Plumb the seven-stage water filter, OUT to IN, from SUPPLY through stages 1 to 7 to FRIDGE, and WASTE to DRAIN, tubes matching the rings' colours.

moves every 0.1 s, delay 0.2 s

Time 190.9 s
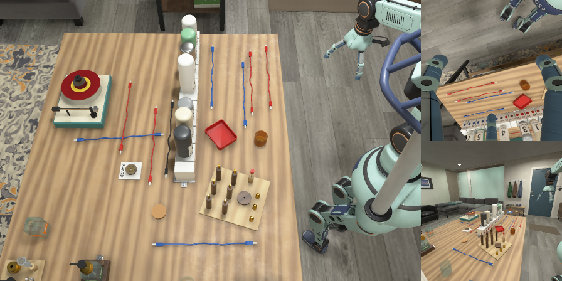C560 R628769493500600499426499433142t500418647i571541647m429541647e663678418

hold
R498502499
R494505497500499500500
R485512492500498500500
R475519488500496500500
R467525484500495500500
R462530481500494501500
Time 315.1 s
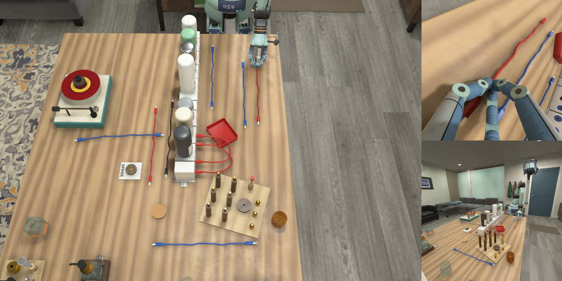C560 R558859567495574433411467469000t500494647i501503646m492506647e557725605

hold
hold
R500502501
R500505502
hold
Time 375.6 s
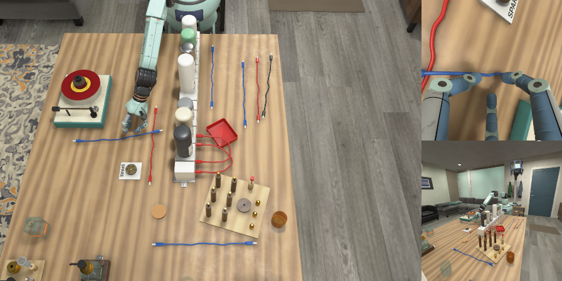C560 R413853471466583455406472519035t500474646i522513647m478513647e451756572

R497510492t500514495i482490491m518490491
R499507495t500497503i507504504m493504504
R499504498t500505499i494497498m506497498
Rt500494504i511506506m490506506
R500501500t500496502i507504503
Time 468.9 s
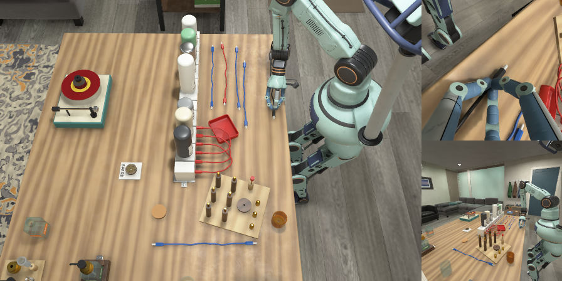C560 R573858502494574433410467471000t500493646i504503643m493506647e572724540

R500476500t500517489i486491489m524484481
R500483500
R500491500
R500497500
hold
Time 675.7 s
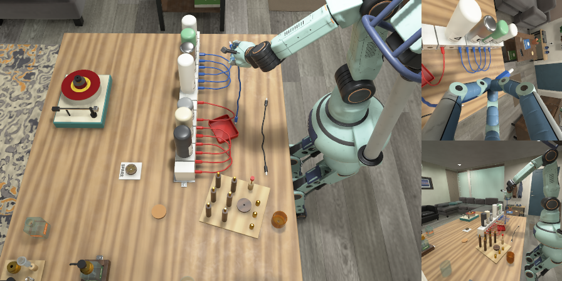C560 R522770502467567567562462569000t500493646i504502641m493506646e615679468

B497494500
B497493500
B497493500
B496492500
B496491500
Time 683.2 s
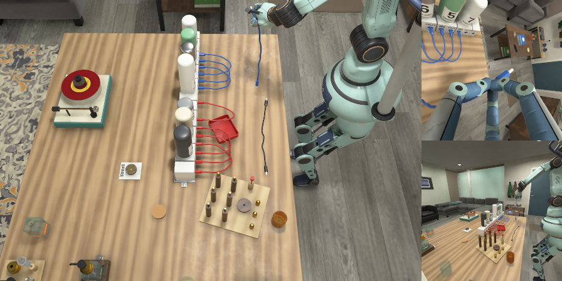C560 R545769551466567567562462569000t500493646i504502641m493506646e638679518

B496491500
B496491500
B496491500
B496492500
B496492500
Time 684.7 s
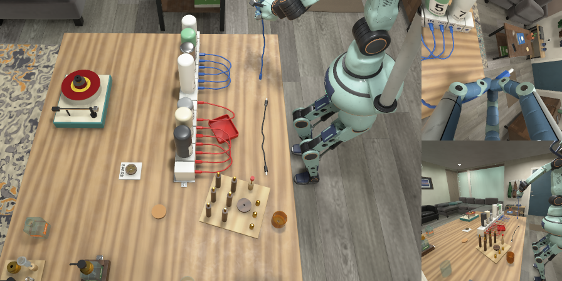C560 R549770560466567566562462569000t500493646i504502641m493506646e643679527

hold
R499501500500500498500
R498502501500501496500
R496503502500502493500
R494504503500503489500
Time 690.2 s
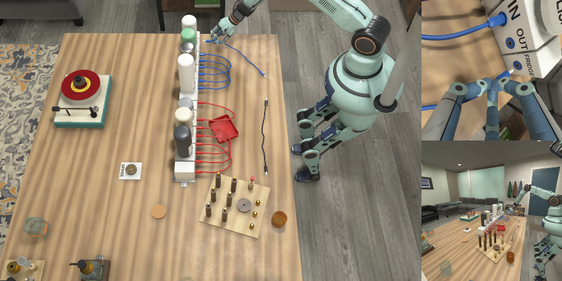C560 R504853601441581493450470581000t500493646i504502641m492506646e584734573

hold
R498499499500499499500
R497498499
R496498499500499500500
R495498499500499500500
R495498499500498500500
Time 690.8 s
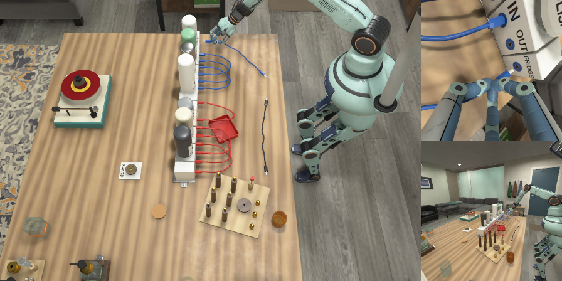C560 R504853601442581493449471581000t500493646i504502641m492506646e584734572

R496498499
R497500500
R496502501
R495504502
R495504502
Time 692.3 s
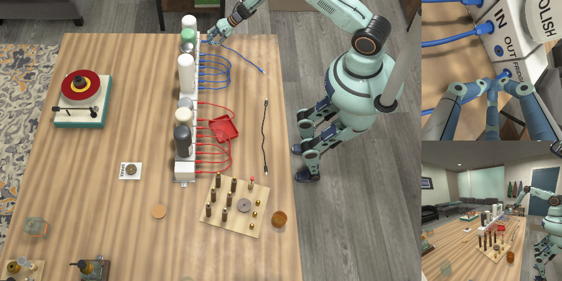C560 R498853601430570490453465581000t500492645i504501641m492506646e583739575

R490500500
R488499500m516491488
R487499500
R486499500m517492487
R485500500m521491485
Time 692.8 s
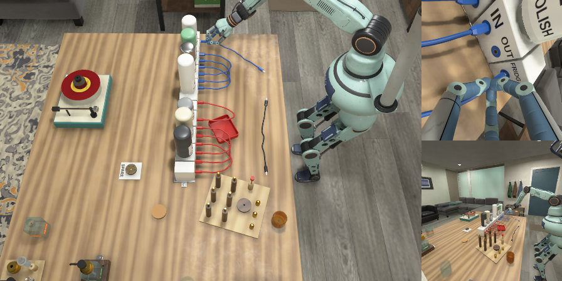C560 R496854601429569489453464581000t500491646i504501641m492504645e583741575

R484500500i492498497m522493485
R485501499i492497496
R483500498i490497495m523493485
R482500498i493497496
R498502500500500500500i493496496
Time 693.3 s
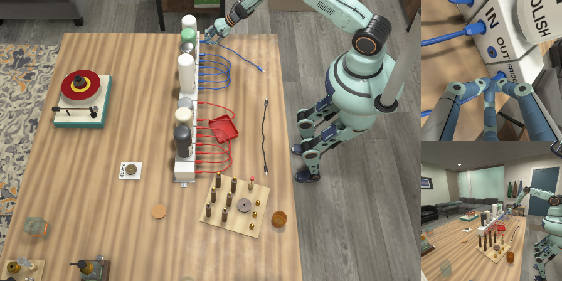C560 R494853601429570490453464581000t500490646i501500640m489501644e582742575

Rt500524485i496496497
Rt500525484i499497499
Ri500498499
hold
hold
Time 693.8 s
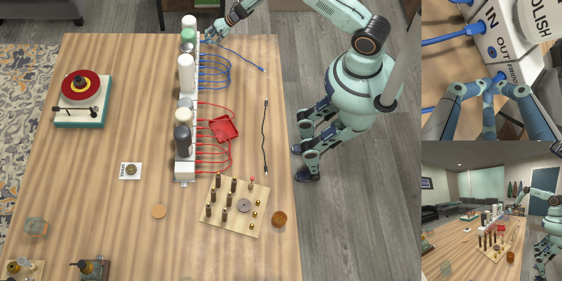C560 R495853601430570490453465581000t500492646i498501639m488500644e582741575

R498501500
R500500500
R501500500
R502500500
hold
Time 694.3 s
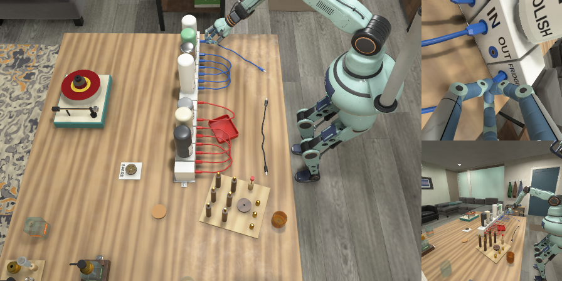C560 R495854601429570490453465581000t500494645i499504640m489501644e582741575

hold
hold
hold
R501500500
R502500501
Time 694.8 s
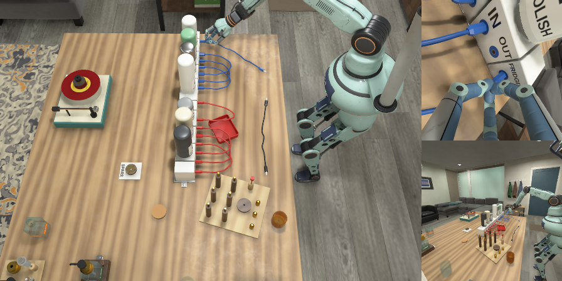C560 R496854601429570490453464581000t500495645i499505640m489501644e582741575

hold
hold
hold
R500500500t500506495i513504506m508501498
Rt500472501i524511506m483514503
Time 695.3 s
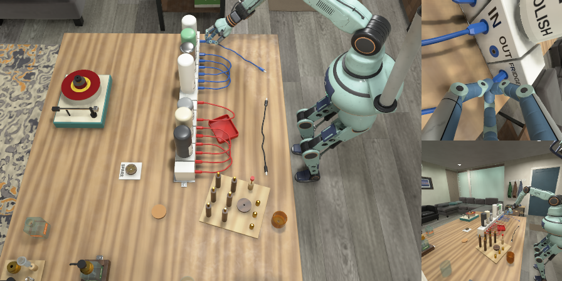C560 R496854601429570490453464581000t500495645i499505640m489501644e583741575

R500500500t500463500i528513506m475520503
R500500500t500460499i523509503m473523502
R500498500t500484500m488509500
R500496499t500502501m499500500
R502491499500498500500t500509502m505496500
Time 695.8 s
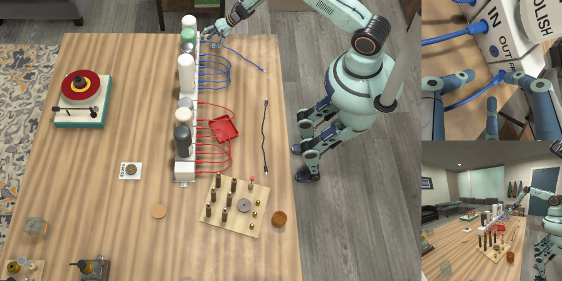C560 R496854601429570490453464581058t500458645i526516646m467520647e583741575

R504486499500496499500
R507478498500491499500m503498500
R511473496500484500500
R520474493500479499500t500501500
R529480491500476499500
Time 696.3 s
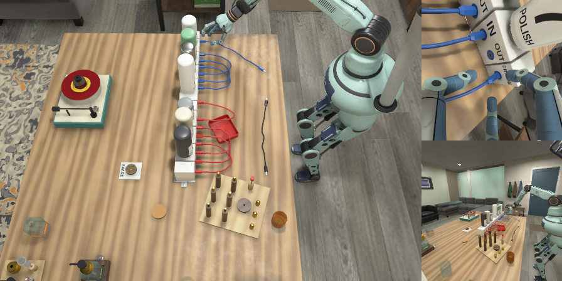C560 R498846600431570483445464576053t500465646i529517646m470518646e585736575

R536489487500474499500
R541496484501474498500
R543499482501474498500
R544500481500473499500
R543501482500473499500
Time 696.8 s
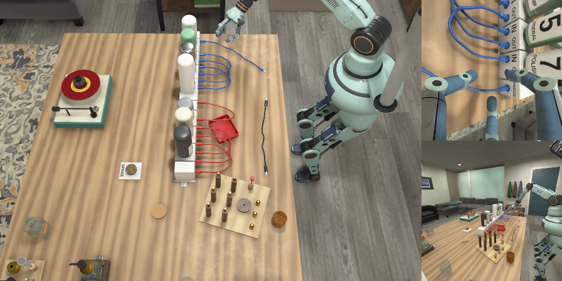C560 R516838593446572456417465544052t500466646i529517646m471517646e591729579

R543500481500473499500
R543500481501473499500
R543500481501473499500
R541501482501473499500
R537504482501473499500
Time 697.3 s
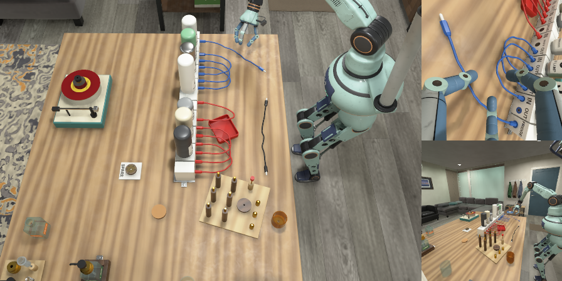C560 R540838582473573437406465499052t500466646i529517646m471517646e595726580

R530510484501473499500
R520515487501474499500
R510519490500476499500
R503519494500481499500
R501514496501487500500
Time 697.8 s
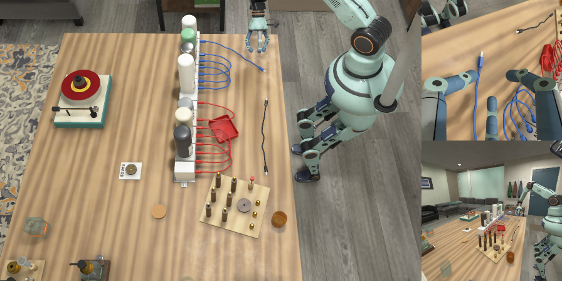C560 R557843574506574433417466455052t500466646i529517646m471517646e592726578

R500508498501492500500
R500504498
hold
R500500500
hold
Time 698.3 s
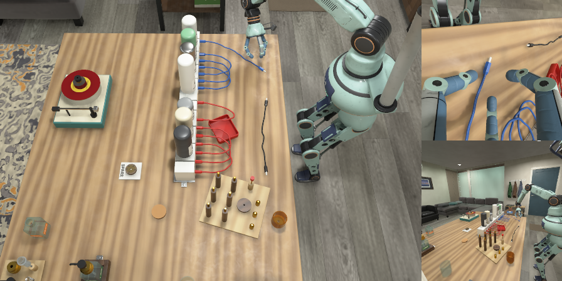C560 R558848572518575436427467441052t500466646i529517646m471517646e587733577

hold
hold
hold
R499500500
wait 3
R500504498500498500500t500504500i496498500m504498500
R500510495500496500500
R500516493500495500500t500504500m504498500
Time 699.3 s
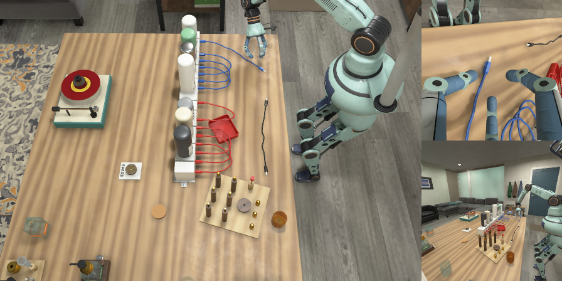C560 R558848572518575436426467441052t500466646i529517646m471517646e587733577

R500519491499494500500t500504500i496498500m504497500
R499519492500494500500t500504500i496498500m504497500
R499518493500495500500t500504500i496498500m504497500
R500514495t500504500i496498500m504498500
R500510497t500504500i496498500m504498500
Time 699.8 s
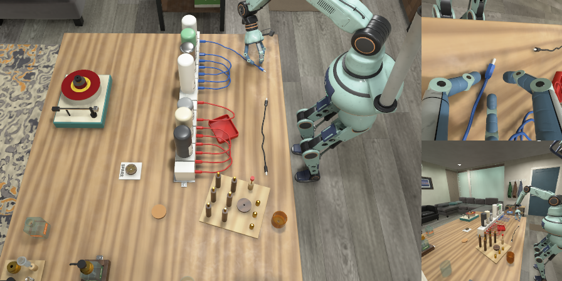C560 R558856569524574437432467434040t500472646i524514646m476514646e583740575

R500506499t500504500i496498500m504498500
R500506499t500502501i496498500m504498500
R499506499t500502501i496498500m503497500
R499506499t500501502i496497500m503497500
Rt500500502i496497500
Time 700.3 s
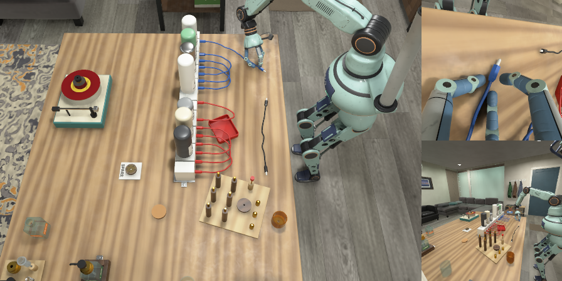C560 R558860568526574438434467433025t500481645i519511646m483511646e582743575

Rt500500502i496497500m502497501
Rt500500502i496498500m502497501
Rt500500502i496498500m502497501
Rt500500502i496498500m502497500
Rt500500502i496497500m502496500
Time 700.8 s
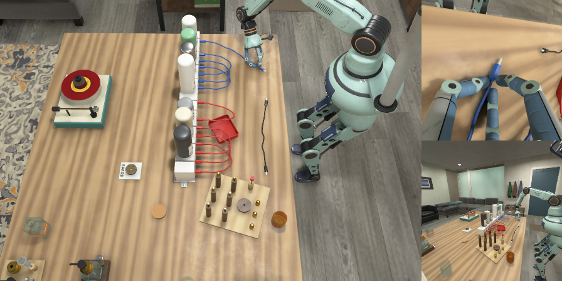C560 R558861568526574438434467433012t500488644i513508646m489509646e582743575

R500499498t500501502i500499500m503496500
R500494498i500500499m503496500
R500486499t500503501m504496500
R500478500t500505500i501501500m506495499
R501473500
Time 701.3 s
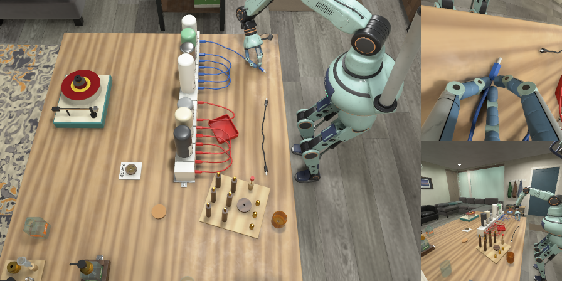C560 R558860567525574438434467433007t500489646i511506647m490507648e582742575

R501471500t500507499m508494498
R500476500t500509495i492495496m513491492
R500482500t500524485i474485481m530481475
R500491500t500536472i462478463m543474453
Rt500537468i464479460m544473446
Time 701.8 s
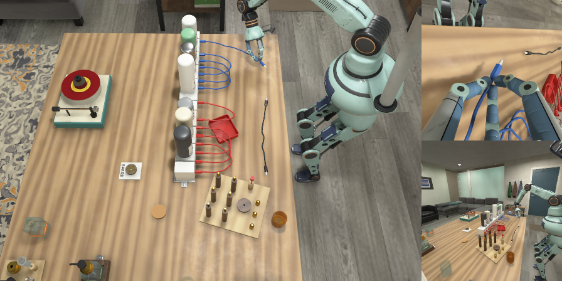C560 R558847567525574438434466433005t500491648i511506646m492506650e585732573

Ri467480463m544473447
Rt500536469
Rt500521485i481488483m532480468
Rt500512491i495496496m510493492
hold
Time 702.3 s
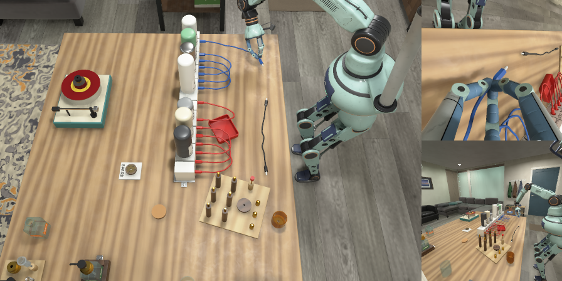C560 R558844567525574438434466433000t500494646i503503642m494505648e586730572

Rm510493491
Rm512491490
Rt500512492
Rm514490489
hold
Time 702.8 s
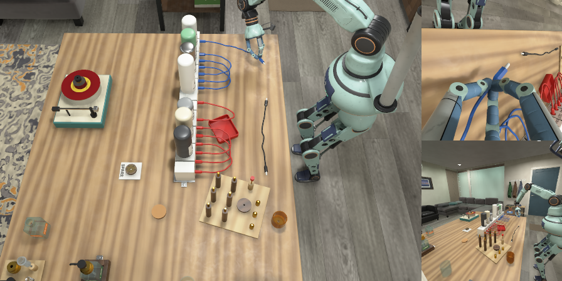C560 R558844567525574438434466433000t500494645i503503642m493507647e586731572

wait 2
R498499501500502500500
R496499503501505500500
R491500505501511499500
R487500507501516498500
R483500509501521498500
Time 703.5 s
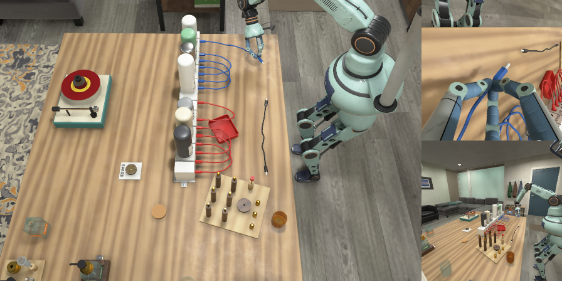C560 R556844568522575437430467436000t500494645i503503641m493507647e586730572

R481500510501524497500
R479500510501525497500
R479500511501525497500
R480500511501525497500
R480500510501525497500
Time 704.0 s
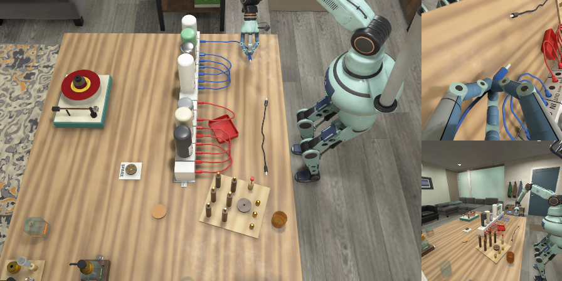C560 R545844573499575434409473470000t500494645i503503641m493507647e588731576

R479500510500525497500
R479500510500525497500
R479500510500525497500
R479500510500525497500
R480500509499525498500
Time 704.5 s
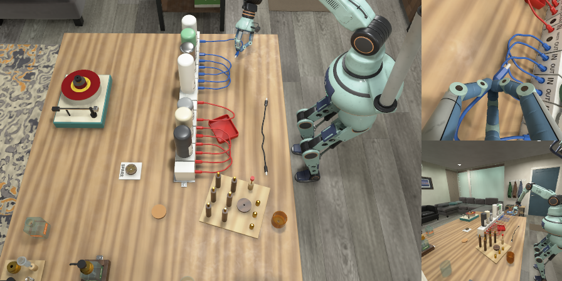C560 R533845579475577441403480515000t500494645i503503641m493507647e590730577

R479500509499525498500
R479500509499525497500
R479500509499525497500
R479499509498525498500
R478499509498525498500
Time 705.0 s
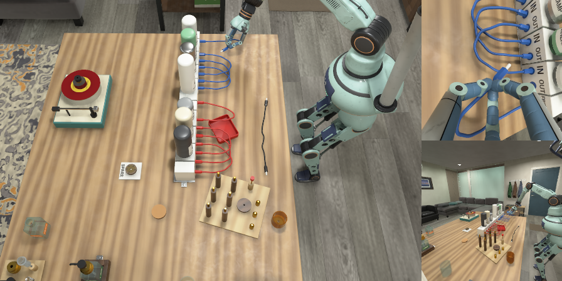C560 R522845584455578456419486557000t500494645i503503641m493507647e590727576

R479500509498524498500
R478500509498525498500
R480502508498523498500
R482504506498520499500
R485509502498515499500
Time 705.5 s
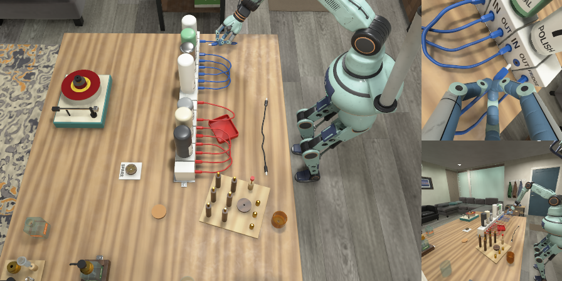C560 R510845590443579477453492588000t500494645i503503641m493507647e588726571

R489513499499510499500
R493515496500505500500
R496515496
R497511496
R498506498
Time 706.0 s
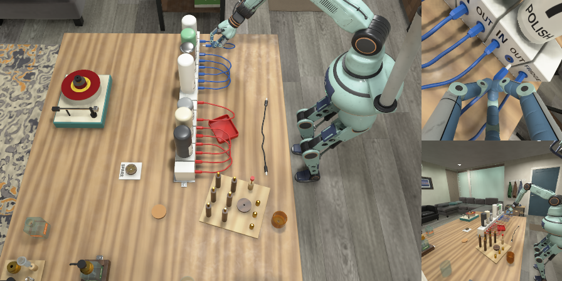C560 R504851590441580487472495596000t500494645i503503641m493507647e584730569

R500503499
hold
hold
hold
R499499500500499500500
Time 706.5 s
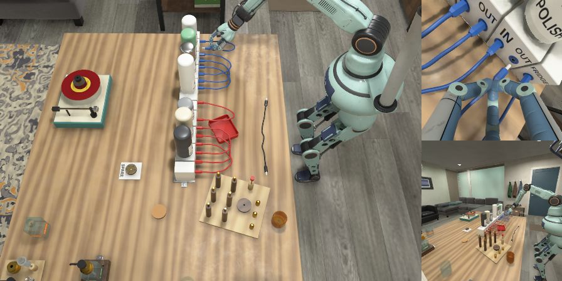C560 R503853589441579487472495596000t500494645i503503641m493507647e582733568

R497498500500497500500
R496497501500496499500
R495496501499496499500
R496498500
R496501501500499500500
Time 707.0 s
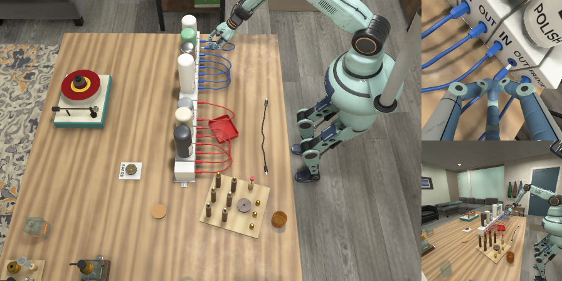C560 R502852590442580485468495595000t500494645i503503641m493507647e582733569

R496503501
R496504501
R496504501
R496501501
R495498500
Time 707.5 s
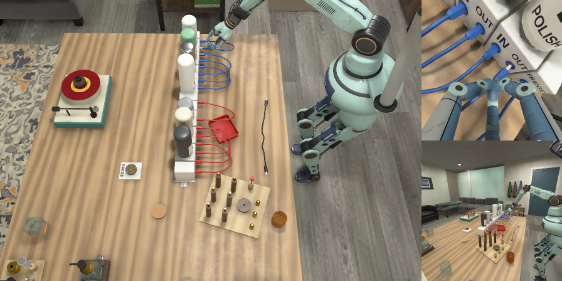C560 R499853590442580483466495594000t500494645i503503641m493507647e582735569

R495498499500501503500
R496499499501502509500m514490489
R497500500501503513500
R497500500501504514500
R496501501501503511500
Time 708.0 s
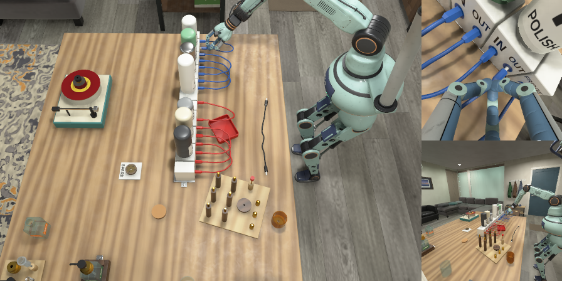C560 R498853590436575485469492595000t500494645i503504641m492506647e581736569

R494500501i495495497m515490488
R492499500
R490499500m515490488
R489500500
R488500500m516490487
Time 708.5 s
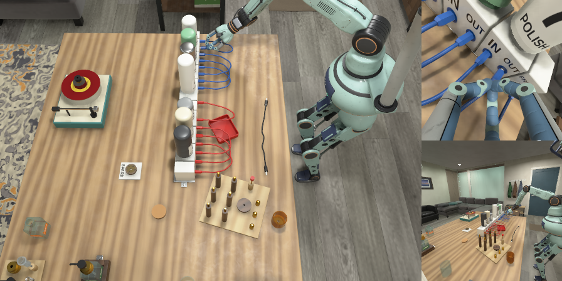C560 R497853590427568488473488596000t500494644i503504641m492506646e581737570

R487500500
R486500500m518491487
R487499499i495495497
R486499499i493491495m519491486
R484500500i490488493
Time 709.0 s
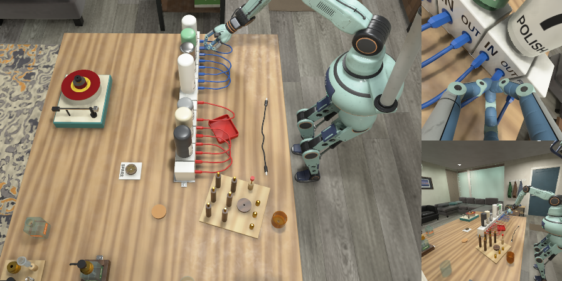C560 R495853590428568488473488596000t500493645i501503640m490503645e580739570

R482500500i489485492
R481501499i490484492m522493486
R481502499500500501500i492483491m524495485
R499502500500500500500t500522488i497484493m527501486
R500503499t500526484i501486494m529504486
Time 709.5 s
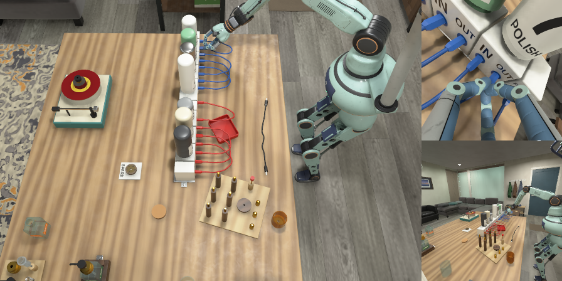C560 R492852591428568488473488596006t500490646i494498637m483497643e580739570

Ri503494498
Ri504498499
Ri503498500
R496501501i503498501
R498501501m528500486
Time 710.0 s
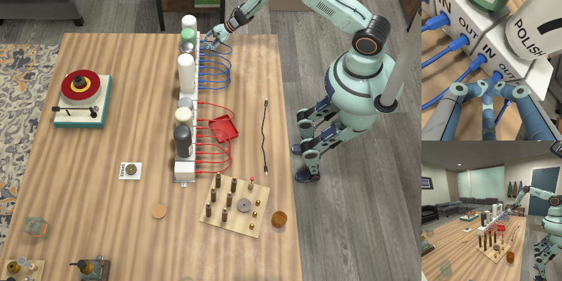C560 R493853590428568487472489595001t500495645i495501637m485501643e580739570

R501501502
R502501502
R502500502
hold
hold
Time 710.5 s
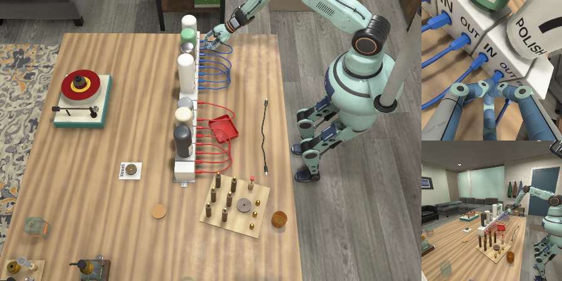C560 R494853590428568487472488595001t500496644i495504638m485503643e580738570

Rt500513491i510501506m517501495
R499500501t500478502i526512509m490511504
Rt500467501i532515508m481517503
Rt500460500i529513507m478519502
R500499501t500480501i517505502m487508501
R501496502t500497501m497502500
